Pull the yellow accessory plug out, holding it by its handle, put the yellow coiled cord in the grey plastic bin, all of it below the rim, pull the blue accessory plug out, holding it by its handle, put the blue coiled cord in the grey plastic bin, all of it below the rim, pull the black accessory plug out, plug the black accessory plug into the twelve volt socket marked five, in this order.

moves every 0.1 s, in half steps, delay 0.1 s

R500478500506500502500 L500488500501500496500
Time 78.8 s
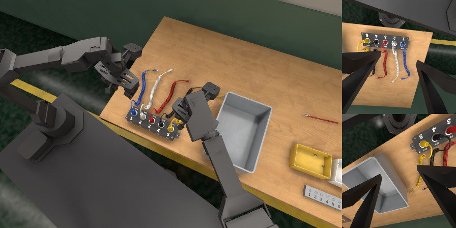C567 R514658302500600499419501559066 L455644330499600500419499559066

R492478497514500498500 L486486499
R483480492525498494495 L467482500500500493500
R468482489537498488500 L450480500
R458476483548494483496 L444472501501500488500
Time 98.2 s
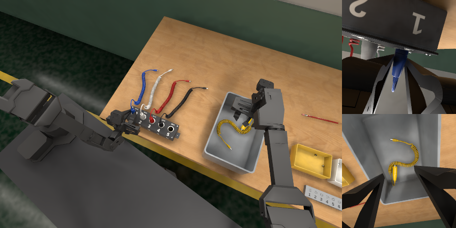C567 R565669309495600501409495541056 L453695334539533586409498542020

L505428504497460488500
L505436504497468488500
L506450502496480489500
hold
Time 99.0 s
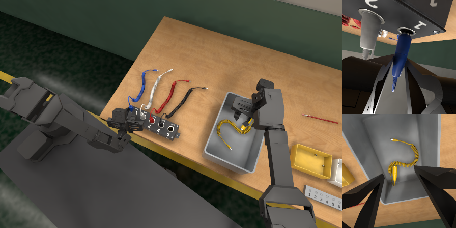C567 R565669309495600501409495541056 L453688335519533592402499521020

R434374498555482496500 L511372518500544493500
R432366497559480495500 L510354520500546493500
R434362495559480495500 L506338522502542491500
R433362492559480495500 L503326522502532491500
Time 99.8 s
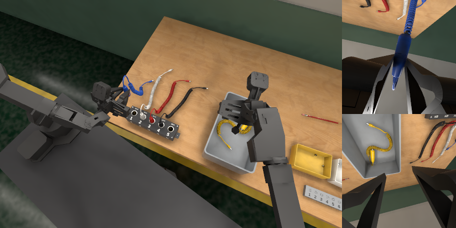C567 R547643310494589545403484518049 L455650340550531581416495553020

R435366486561480496497 L496312522497510488500
R436366485559480495500 L495310524497510488500
R436368482558480496500 L494310525497510488500
R436366482558480496500 L494308525495512486500
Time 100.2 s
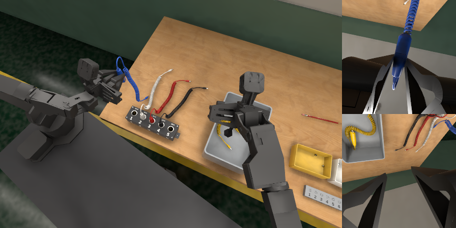C567 R537628309490574567401484504046 L456625342555530578419495559020

R436364479560480497500 L497312520495514486500
R437364477560480497500 L522330507492522487500
R437364477560480497496 L552354491488528486500
R437364477558480496500 L576388479483536482500
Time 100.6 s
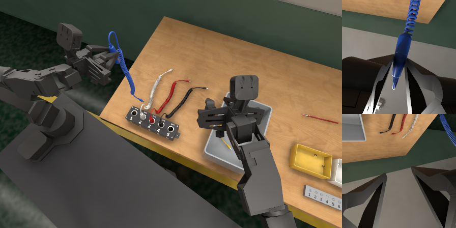C567 R527613309484554582401486490046 L458601344561530573424497565020

R438364479558480496500 L593426470480540483500
R442364477557482498500 L598454463480544480500
R450368477553484500500 L597472461478544479500
R457396488543486500500 L596482459477546478500
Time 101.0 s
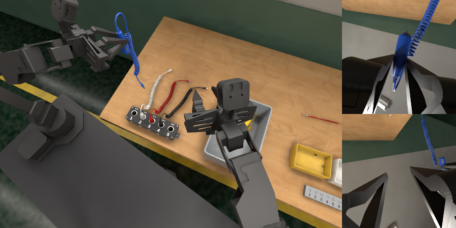C567 R517599309476532592403493477042 L470588340576532556439508578020

R462426497533488500500 L594484458477546478500
R476450499 L594484458478544476500
R484468501 L594482455478544476500
R492478501507498500500 L596482455476544475500
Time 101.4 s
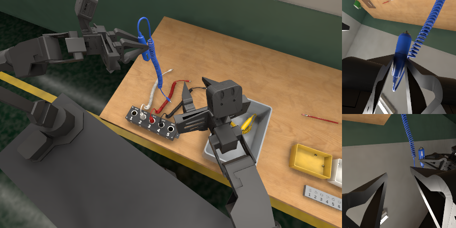C567 R511590308471517594405499470042 L484588333590530532461523589020

L595480457475544476500
L588480463477540478500
L577478468478536479500
L562478474482528481500
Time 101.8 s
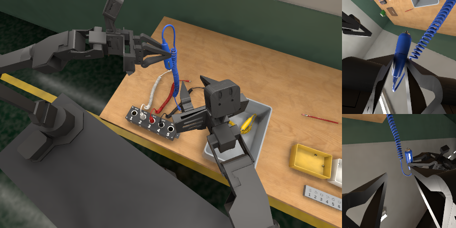C567 R511589309470516594405499470042 L499589326597523507485535593020

L547478480484520485500
L530476490487512488500
hold
hold
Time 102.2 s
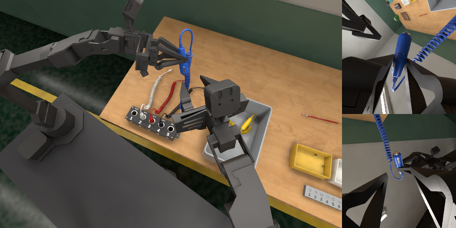C567 R511589309470516594405499470042 L508589322598518492500543590020

hold
hold
hold
hold
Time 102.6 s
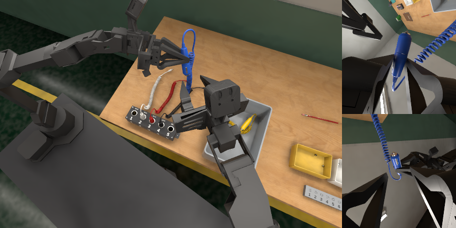C567 R511589309470516594405499470042 L509589322598517490501545590020

hold
hold
hold
hold
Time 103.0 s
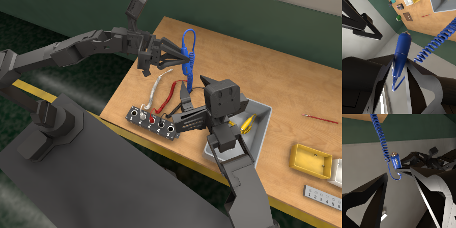C567 R511589309470516594405499470042 L509589322598517490501545589020

hold
hold
hold
hold
